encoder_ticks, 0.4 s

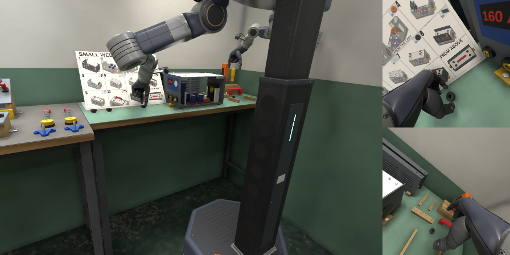R joints 81 88 -83 113 70 -66 36, 465 -318 1035, 0 0 -100, 100 0 0, 57, tips 15 -3 124, 15 95 126, 6 44 74, -9 40 66, -21 39 59. L joints 79 65 -108 104 36 -50 42, 472 296 850, 0 0 -100, -100 1 0, 23, tips 15 -21 124, 15 -74 125, 6 -44 74, -10 -40 66, -22 -39 60. Torso joints 601. Base. Camera -550 689 1104, 78 -53 -34, -55 -83 5
2967,3044,1100,3335,2842,1297,2454,57,15,-3,124,15,95,126,6,44,74,-9,40,66,-21,39,59,2951,2782,817,3234,2462,1481,2522,23,15,-21,124,15,-74,125,6,-44,74,-10,-40,66,-22,-39,60,601,0,0,2048

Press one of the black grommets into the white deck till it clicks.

2986,2935,960,3262,2716,1419,2405,28,15,18,124,15,76,125,6,44,74,-9,40,66,-21,39,59,2955,2766,802,3221,2443,1494,2523,17,15,-25,124,15,-69,125,6,-44,75,-10,-40,66,-22,-39,60,601,0,0,2048
